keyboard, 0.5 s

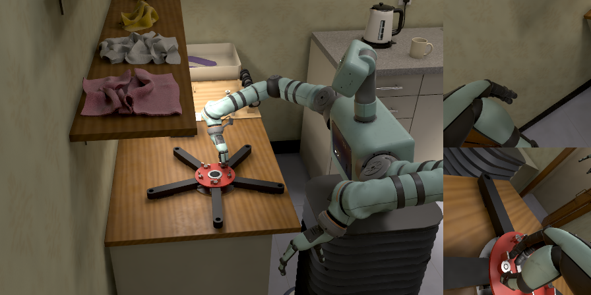R 1 1055 1554, -1 100 0, 28 0 -96, 21, tips 13 22 105, 20 56 105, 5 56 105. L 184 811 781, 0 100 0, 96 0 28, 81, tips 13 10 103, 18 -89 104, 3 -90 105. Base. Camera 1123, 0 54 84, 100 0 0

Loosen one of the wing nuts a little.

R> f7 s1 q14
